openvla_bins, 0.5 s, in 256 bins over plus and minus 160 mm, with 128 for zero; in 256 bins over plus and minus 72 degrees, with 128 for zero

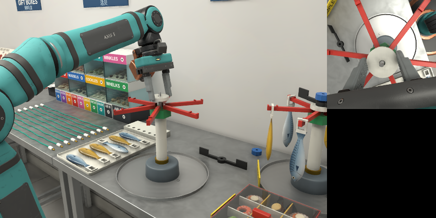R -10 -44 937, 19 98 10, -80 21 -56, 54. Base. Camera 528, -3 -95 -31

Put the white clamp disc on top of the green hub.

129 140 132 128 128 128 101 128 128 128
